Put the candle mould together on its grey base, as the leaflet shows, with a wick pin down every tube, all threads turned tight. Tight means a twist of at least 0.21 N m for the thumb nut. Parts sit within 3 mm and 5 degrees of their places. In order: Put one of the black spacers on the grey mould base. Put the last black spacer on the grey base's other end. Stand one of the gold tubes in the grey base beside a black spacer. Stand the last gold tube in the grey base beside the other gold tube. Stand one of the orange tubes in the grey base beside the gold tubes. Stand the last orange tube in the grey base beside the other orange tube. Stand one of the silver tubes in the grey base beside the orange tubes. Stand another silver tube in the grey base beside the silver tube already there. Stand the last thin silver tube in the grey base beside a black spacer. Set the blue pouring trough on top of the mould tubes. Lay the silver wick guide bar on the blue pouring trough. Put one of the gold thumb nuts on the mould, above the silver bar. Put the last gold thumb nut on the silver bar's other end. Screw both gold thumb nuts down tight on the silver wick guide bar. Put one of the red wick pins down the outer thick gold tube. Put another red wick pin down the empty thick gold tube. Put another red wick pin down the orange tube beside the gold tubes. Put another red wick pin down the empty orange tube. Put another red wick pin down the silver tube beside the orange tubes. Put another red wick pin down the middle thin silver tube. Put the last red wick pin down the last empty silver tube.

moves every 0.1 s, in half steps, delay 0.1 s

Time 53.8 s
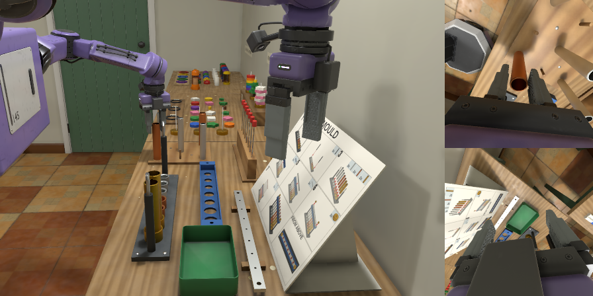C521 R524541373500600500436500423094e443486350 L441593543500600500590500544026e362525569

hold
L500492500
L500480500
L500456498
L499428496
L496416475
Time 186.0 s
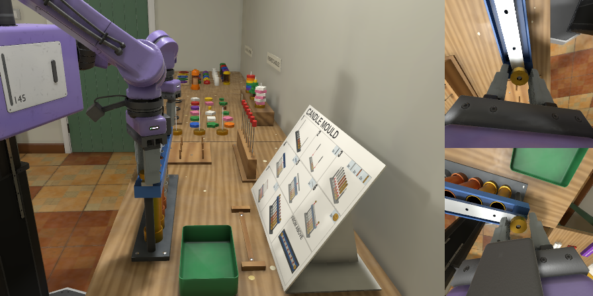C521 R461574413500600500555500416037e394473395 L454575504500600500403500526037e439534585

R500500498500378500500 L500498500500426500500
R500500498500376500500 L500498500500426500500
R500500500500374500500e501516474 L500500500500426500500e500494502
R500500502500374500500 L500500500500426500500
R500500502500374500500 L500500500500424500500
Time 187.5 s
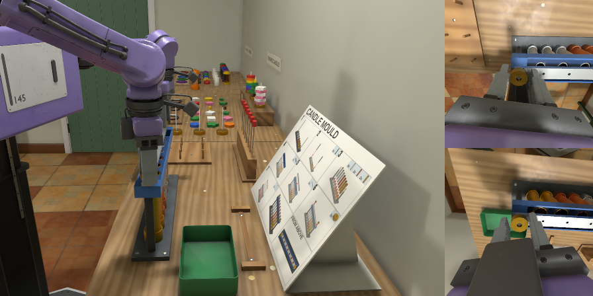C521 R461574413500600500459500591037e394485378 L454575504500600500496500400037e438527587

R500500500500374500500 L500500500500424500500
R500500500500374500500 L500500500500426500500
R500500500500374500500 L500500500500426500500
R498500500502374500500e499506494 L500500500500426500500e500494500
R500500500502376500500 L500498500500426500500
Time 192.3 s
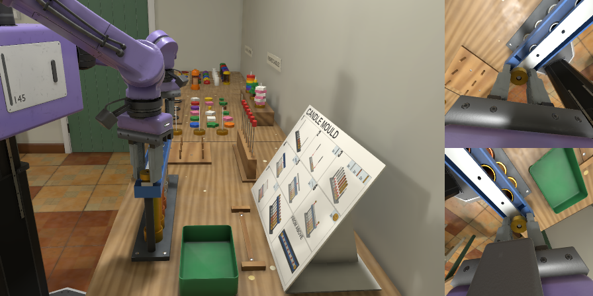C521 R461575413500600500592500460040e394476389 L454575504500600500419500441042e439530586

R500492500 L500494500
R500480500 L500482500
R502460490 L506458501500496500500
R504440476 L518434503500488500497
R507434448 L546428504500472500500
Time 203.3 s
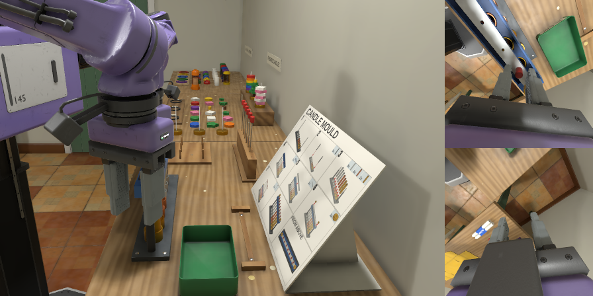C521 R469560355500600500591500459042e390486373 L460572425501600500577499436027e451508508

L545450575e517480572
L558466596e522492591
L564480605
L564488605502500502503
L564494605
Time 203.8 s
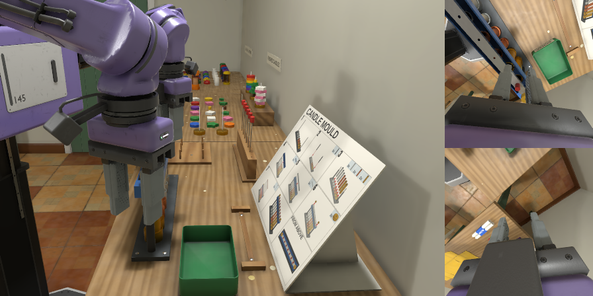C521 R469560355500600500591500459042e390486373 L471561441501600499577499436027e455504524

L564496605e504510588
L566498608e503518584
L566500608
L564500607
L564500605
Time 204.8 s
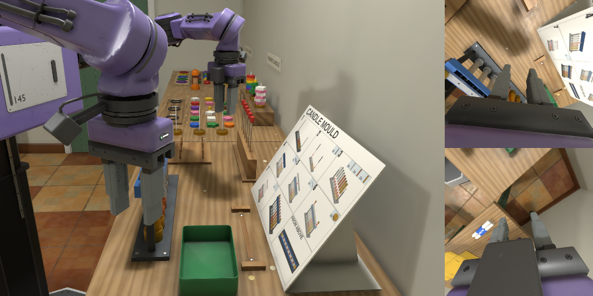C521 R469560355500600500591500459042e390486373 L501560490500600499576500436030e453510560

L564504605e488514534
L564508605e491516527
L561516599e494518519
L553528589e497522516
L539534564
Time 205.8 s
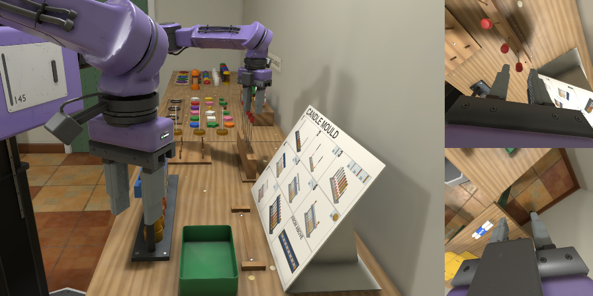C521 R469560355500600500591500459042e390486373 L521568523500600500577500436033e451517569

L500500500
hold
L500504500
L500510498
L500522498
L500534498
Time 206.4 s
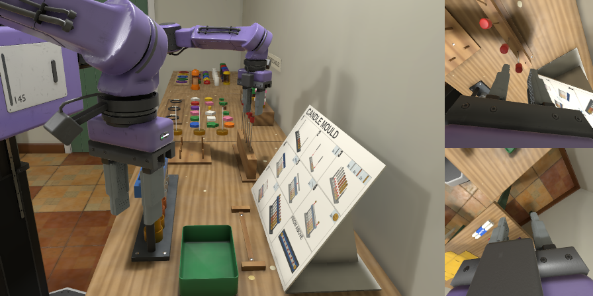C521 R469560355500600500591500459042e390486373 L521569523500600500577500436033e451517569

L500538500500500500490
L500530500
L500520500
hold
hold
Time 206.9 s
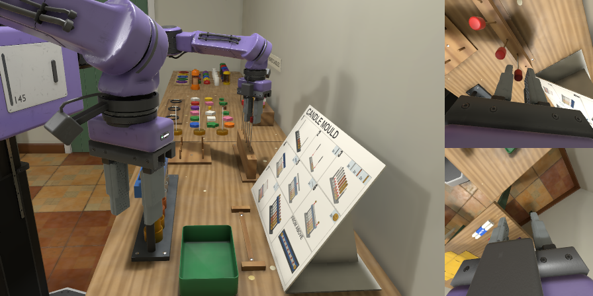C521 R469560355500600500591500459042e390486373 L521576523500600500577500436023e451519569

hold
L500498500500500500482
hold
hold
L500500500
L500494500
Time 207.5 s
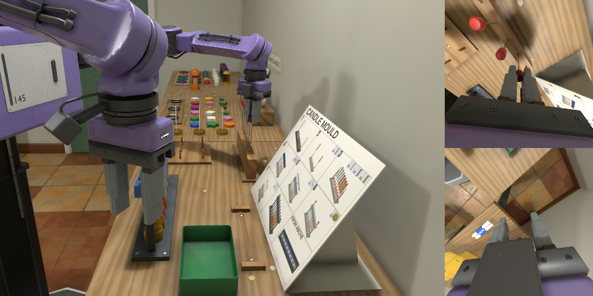C521 R469560355500600500591500459042e390486373 L521576523500600500577500436013e451520568

L500482500
L500458500
L500430498e498480498
L498404498
L497388495
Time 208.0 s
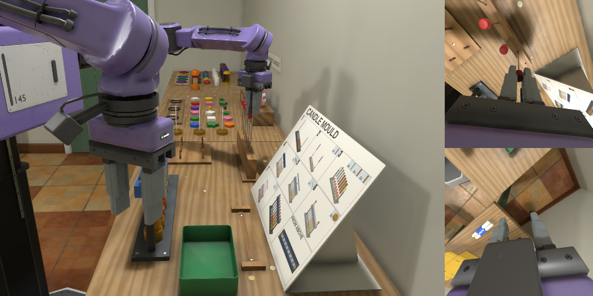C521 R469560355500600500591500459042e390486373 L521567523500600500577500436013e451517568

L486388479
L469400456
L451416432e497458481
L440434418e497464481
L435448411e498468479
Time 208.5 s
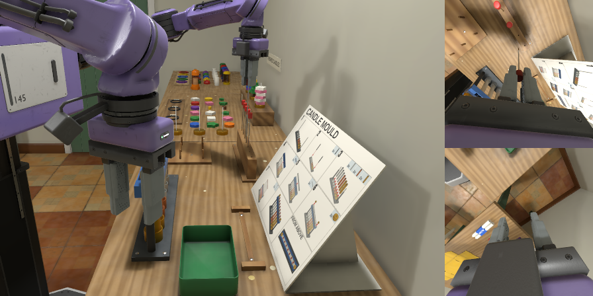C521 R469560355500600500591500459042e390486373 L515544514501600500577500436012e450507565

L434458407e499466471
L432464404e500466465
L430468402e501466462
L429470402e500466457
L429470402e501466451
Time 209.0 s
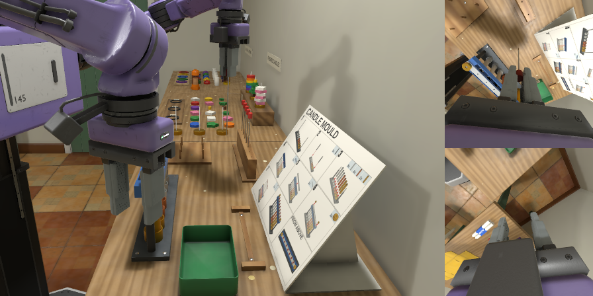C521 R469560355500600500591500459042e390486373 L499535492500600500577500436012e450499559

L429472402e499468447
L431472400e497468440
L430474402e493468436
L430472402e490468431
L429472402e489470429
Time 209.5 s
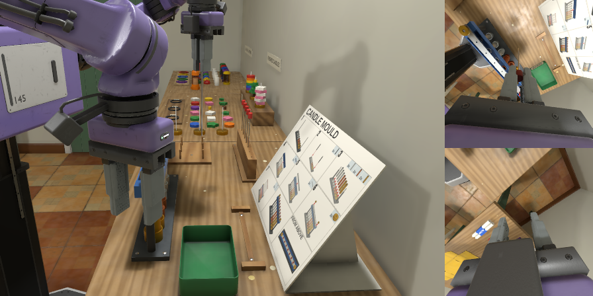C521 R469560355500600500591500459042e390486373 L483529469500600500577500436012e449491546

L429474402e485472424
L429478402e482474421
L431480400e478478419
L434490405e478486421
L439504414e481496427
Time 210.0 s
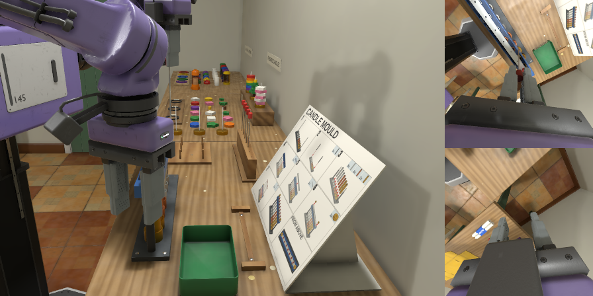C521 R469560355500600500591500459042e390486373 L466523446500600500577500436012e445484528

L453518436
L474526465
L492526488
hold
hold
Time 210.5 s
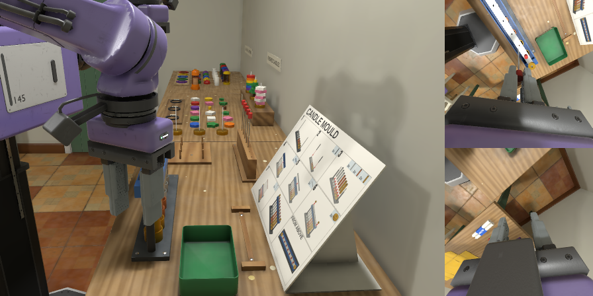C521 R469560355500600500591500459042e390486373 L458528435500600500576500436012e443485517

hold
hold
L502510502
L504520503
L504528503
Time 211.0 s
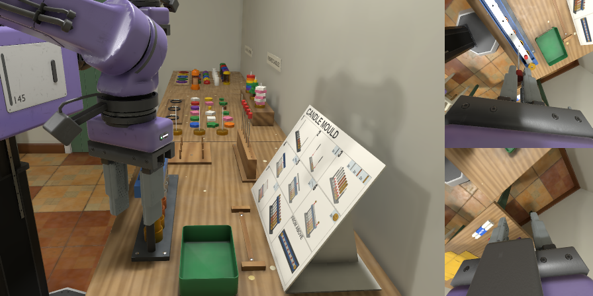C521 R469560355500600500591500459042e390486373 L459529435500600500577500436012e443485517

L502530502498500500500
L500534500
L500540500
L500558500e517526505
L500580502e523536506
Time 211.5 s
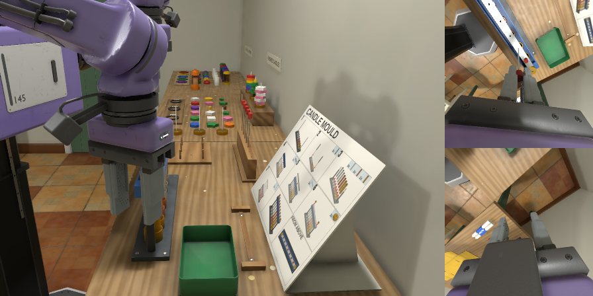C521 R469560355500600500591500459042e390486373 L459537436500600499576499436012e445487519

L500598502e528544505
L502604502e526546503
L500604502e522546500
L500596502e518544499
L500572502e513532496
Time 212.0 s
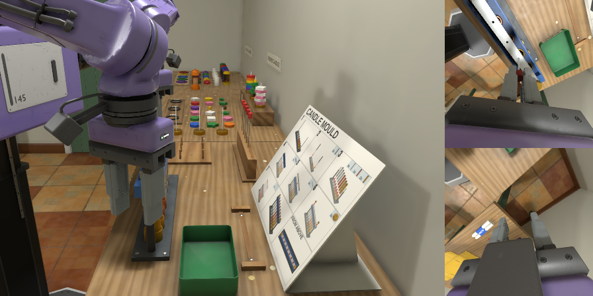C521 R469560355500600500591500459042e390486373 L459560436500600499577500436012e451497520

L498548500e509524498
L500524500
hold
L500500502
hold
hold
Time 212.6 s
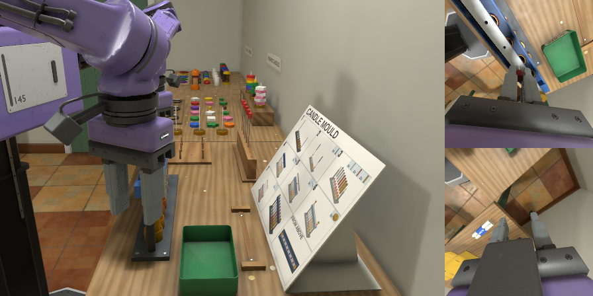C521 R469560355500600500591500459042e390486373 L459568436500600499577499436012e453502519

L500506500
L500514500
L500522500
L500526500
L500524500
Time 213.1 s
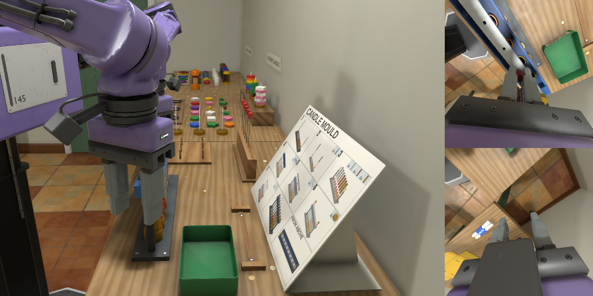C521 R469560355500600500591500459042e390486373 L459571436500600499577499436012e453503519

L498520500
L498512500
hold
hold
hold
L500500500500500500515
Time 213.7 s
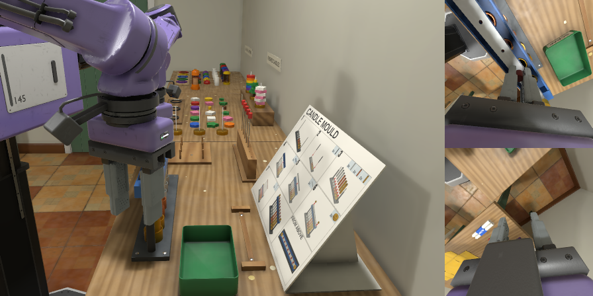C521 R469560355500600500591500459042e390486373 L459574436500600499577499436012e453505519

hold
hold
hold
L500492502
L500482502
L506462509e498486510
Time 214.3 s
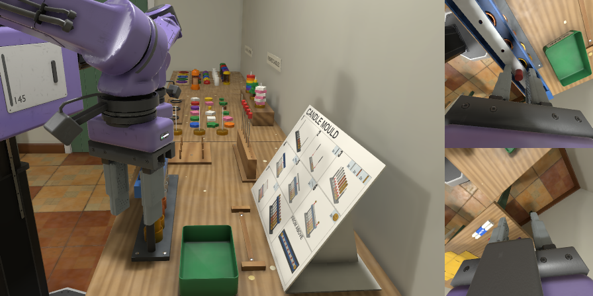C521 R469560355500600500591500459042e390486373 L459574436500600499577499436027e453505519

L514444523e500480524
L530440546e502476547
L546450573e504480570
L558468594e505490584
L562480605502500500500e504500590
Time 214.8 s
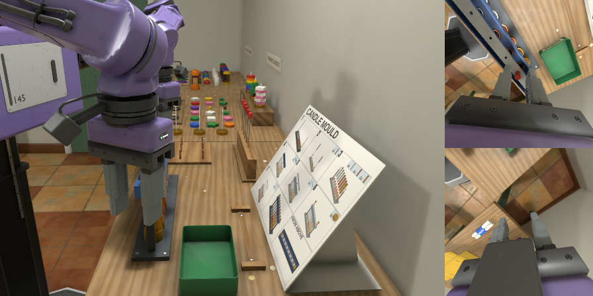C521 R469560355500600500591500459042e390486373 L464563443500600499577499436027e453500527

L564488607502500500503e502508590
L564494605e498512587
L564498605e493512582
L566498606e490516577
L566498606e486518575
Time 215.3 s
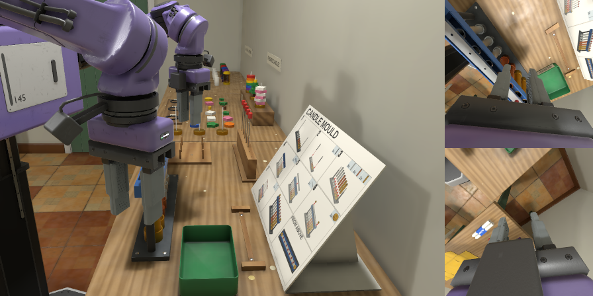C521 R469560355500600500591500459042e390486373 L479560467500600499576499436030e454502548

L566498608e485518569
L564500605e485518562
L564498605e484518556
L564498605e483518550
L564498605e484518544
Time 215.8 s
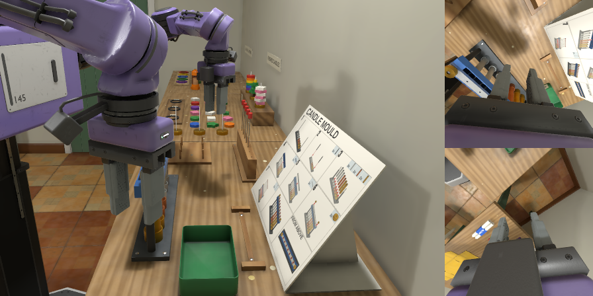C521 R469560355500600500591500459042e390486373 L494560492500600499577499436030e450506564

L564500605502500500503e485518538
L564502605
L564506605
L565508603
L561516599
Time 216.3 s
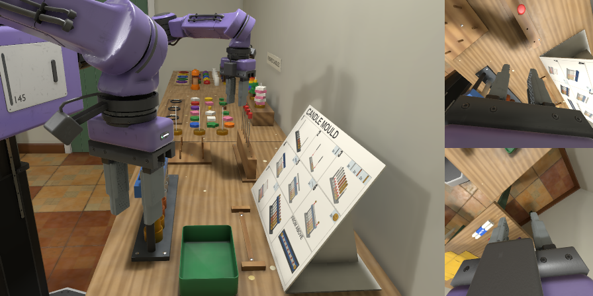C521 R469560355500600500591500459042e390486373 L509560516500600500576500436033e447510573

L553528587e501524508
L539536564
L522536535
L508526512
L500514500
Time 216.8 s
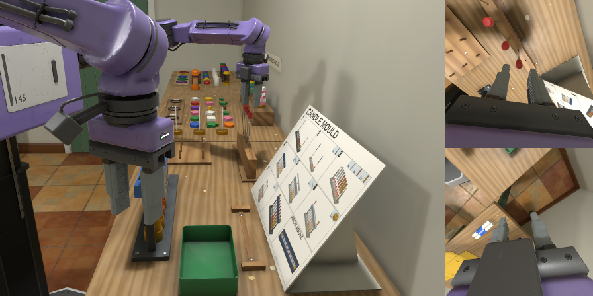C521 R469560355500600500591500459042e390486373 L520566534499600500576500436033e447514574

hold
hold
hold
L500506498
L498514498
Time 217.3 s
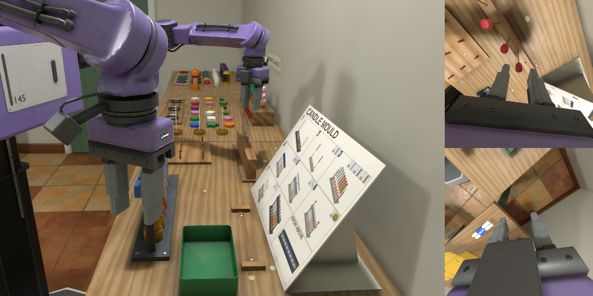C521 R469560355500600500591500459042e390486373 L520568534500600500577500436033e447515575

L498528498
L498538500500500500490
L500536500
L500528500
L500514500
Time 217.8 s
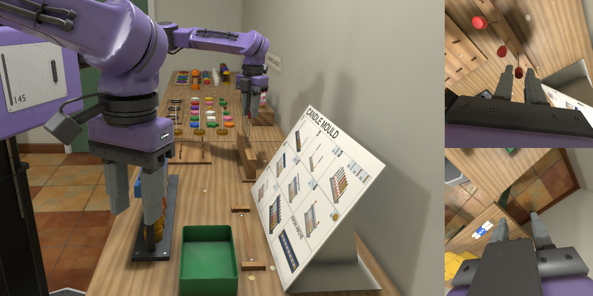C521 R469560355500600500591500459042e390486373 L520575534500600500577500436023e447517575

hold
hold
hold
L500500500500500500482
hold
hold
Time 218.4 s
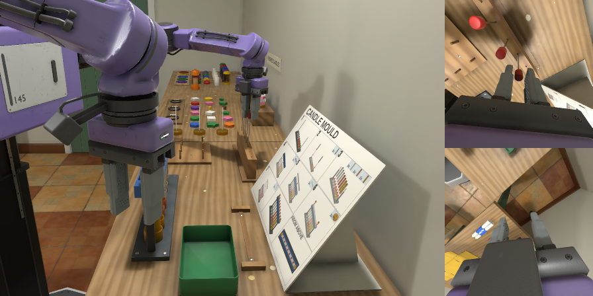C521 R469560355500600500591500459042e390486373 L520576534500600500577500436022e447517575

hold
L500492500
L500482500
L500458500
L500430498e496482499
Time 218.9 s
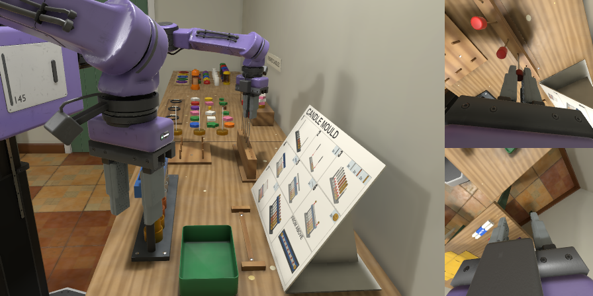C521 R469560355500600500591500459042e390486373 L520575534500600500577501436013e447517575

L499404496
L497388495
L487388481
L469398458
L451418432
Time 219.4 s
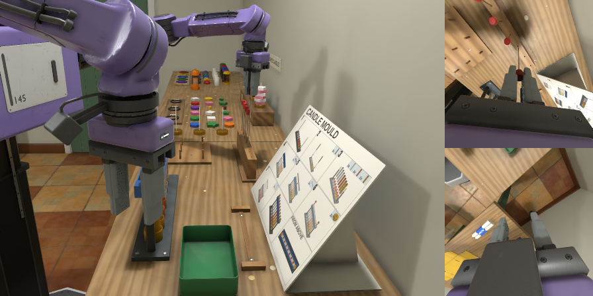C521 R469560355500600500591500459042e390486373 L519554533500600500577500436013e446509573

L442434418e496466487
L435448411e499470484
L432456404e500470480
L430464404
L430468402
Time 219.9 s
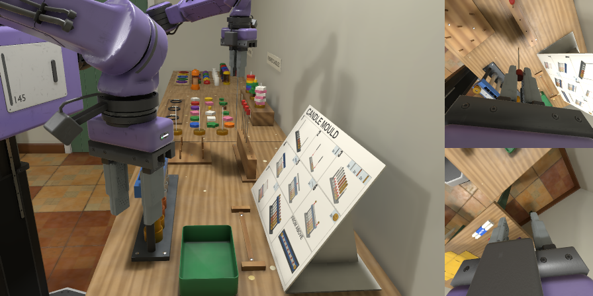C521 R469560355500600500591500459042e390486373 L506539515501600500576500436012e445501570

L430472402
L429472400e503468460
L429472402
L430472402
L430472402
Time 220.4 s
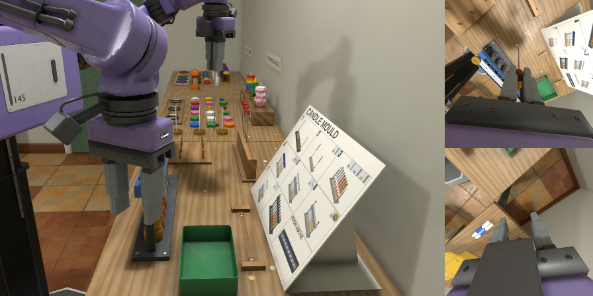C521 R469560355500600500591500459042e390486373 L490532492500600500576500436012e446493561

L430472402e497466438
L429472402e496470434
L429474402e494470432
L430478402e491470427
L429482400e488472423
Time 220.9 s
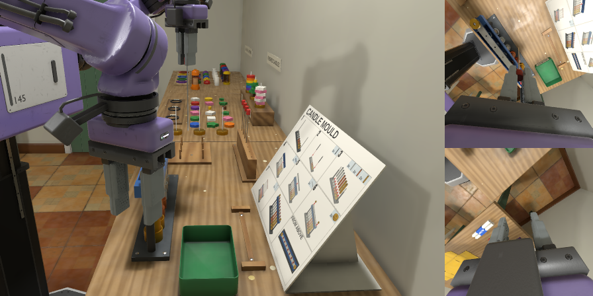C521 R469560355500600500591500459042e390486373 L474525469500600500577500436012e445484546

L432492404e487480425
L439504414e488488431
L455516437e494498452
L474526465498500500500
L492524490
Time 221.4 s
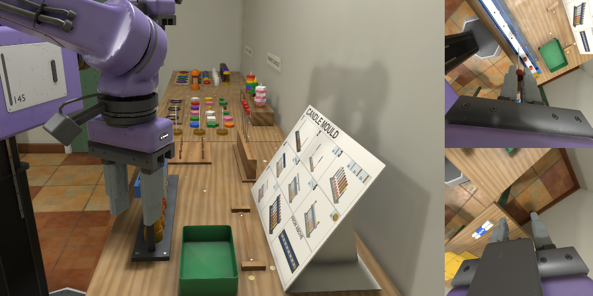C521 R469560355500600500591500459042e390486373 L459524448500600501576500436012e442480530

L500516502
hold
hold
hold
L502510500
